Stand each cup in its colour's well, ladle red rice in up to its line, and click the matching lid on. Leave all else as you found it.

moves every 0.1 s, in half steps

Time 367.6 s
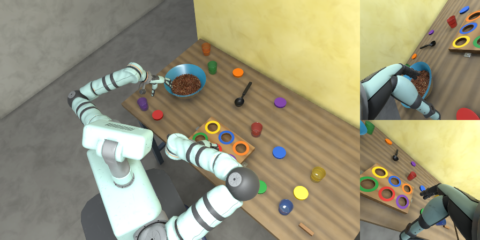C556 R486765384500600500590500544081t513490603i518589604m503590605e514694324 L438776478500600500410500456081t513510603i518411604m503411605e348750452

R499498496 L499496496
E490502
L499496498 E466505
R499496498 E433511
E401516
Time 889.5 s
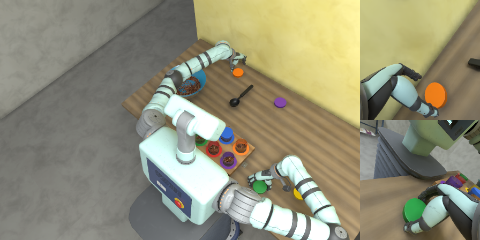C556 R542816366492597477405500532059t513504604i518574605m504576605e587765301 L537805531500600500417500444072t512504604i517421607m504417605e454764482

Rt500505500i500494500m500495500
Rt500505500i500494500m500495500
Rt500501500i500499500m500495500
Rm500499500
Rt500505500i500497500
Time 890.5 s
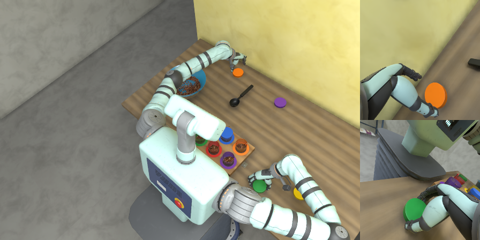C556 R542814366492597477405500532053t513506604i518571605m504573605e587764301 L537805531500600500417500444072t512504604i517421607m504417605e454764482

R491438508
R485416513
R478412521
R469422528500502500500
R453446544498506501500
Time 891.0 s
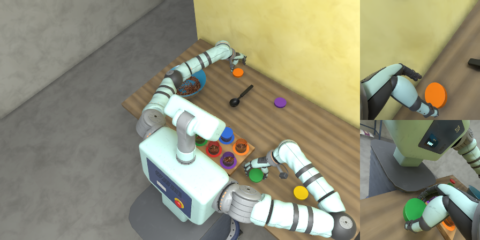C556 R536794372493597477406501534053t513506604i518571605m504573605e591755308 L537805531500600500417500444072t512504604i517421607m504417605e454764482

R439470558498508501500
R429488568501508502500
R425496572501510502500
R423496573501510502500
R423496573503510500500
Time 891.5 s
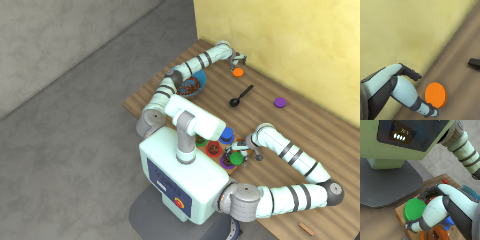C556 R517791391490597477409500541053t513506604i518571605m504573605e592760337 L537805531500600500417500444072t512504604i517421607m504417605e454764482

R422498572503510500500e471522609
R420500573501512502500e463518606
R423498573503512500500e455510599
R423498573503510500500e450506593
R423498573503510500500e445504587
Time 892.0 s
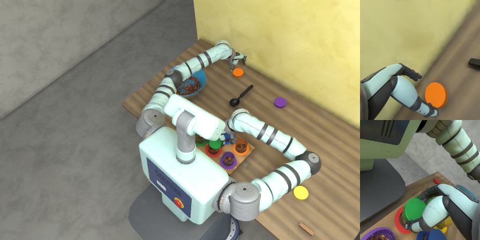C556 R496792412488597478413501549053t513506604i518571605m504572605e581763366 L537805532500600500417500444072t512504604i517421607m504417605e453763482

R425500572503510500500e441504579
R432504566503510500500
R442510555503510500500
R459512539
R478514521
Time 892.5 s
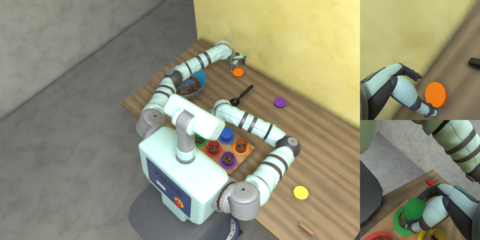C556 R481794427487597479416501555053t513506604i518571605m504572605e567763383 L537805532500600500417500444072t512504604i517421607m504417605e454764482

R491508508501502502500
hold
hold
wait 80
Ri498493500
hold
